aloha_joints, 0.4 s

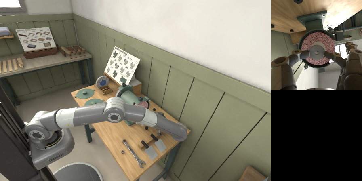R joints 35 67 -1 53 -4 147 92, 645 -159 168, -4 96 -27, -97 3 24, 42, tips 0 -33 158, 30 100 175, 0 32 160, -30 108 170. Torso joints 759. Base. Camera 125 -645 882, 52 62 -58, 79 -61 5
[0.611, 1.174, -0.018, 0.926, -0.062, 2.563, 1.607, 0.28, 0.000, -0.033, 0.158, 0.030, 0.100, 0.175, 0.000, 0.032, 0.160, -0.030, 0.108, 0.170, 0.759, 0.000, 0.000, 0.000]

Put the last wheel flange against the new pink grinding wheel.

[0.658, 1.213, 0.126, 0.932, -0.129, 2.591, 1.665, 0.18, 0.000, -0.026, 0.155, 0.030, 0.099, 0.175, 0.000, 0.021, 0.156, -0.030, 0.108, 0.170, 0.759, 0.000, 0.000, 0.000]
